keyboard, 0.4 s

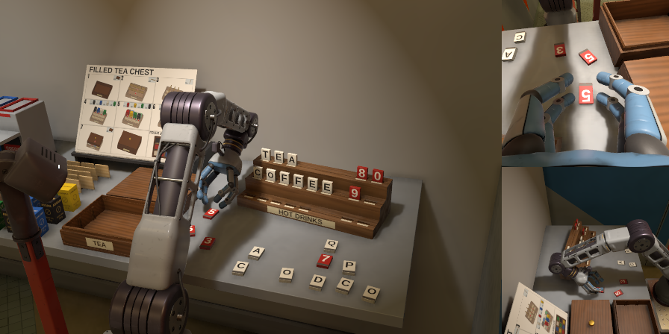R -147 682 1207, -37 61 -71, -89 0 46, 34, tips 18 -25 146, 18 25 147, -18 25 147, -18 -25 147. Base. Camera 1510, -2 44 90, 100 6 0

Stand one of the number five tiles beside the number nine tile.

> a1 f14 w1 q1 x1
